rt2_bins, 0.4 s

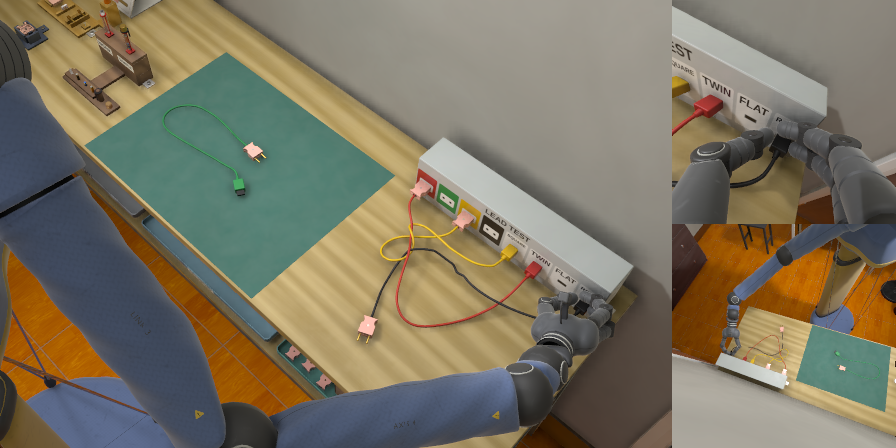R 95 -1129 67, 69 -54 -48, -44 -84 30, 11, tips 0 -25 178, 15 0 169, -15 17 175. Base. Camera -528 -655 1261, 56 -1 -83, -2 -100 0

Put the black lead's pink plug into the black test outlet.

0 119 147 144 130 128 109 207 128 128 127 128 143 134 128 134 130 128 128 128
